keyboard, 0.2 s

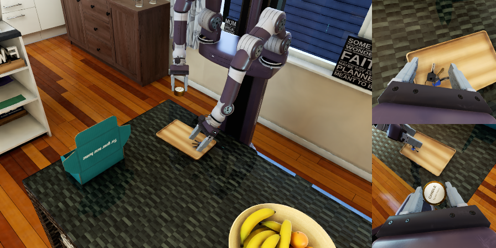R 16 844 1308, 5 78 -62, -100 0 -8, 56. L 103 953 1021, -53 82 -22, -39 0 92, 77. Base. Camera 989, 4 64 77, 100 -6 0

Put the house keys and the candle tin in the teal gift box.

R> x10 L> a2 f3 s1 e1 x39
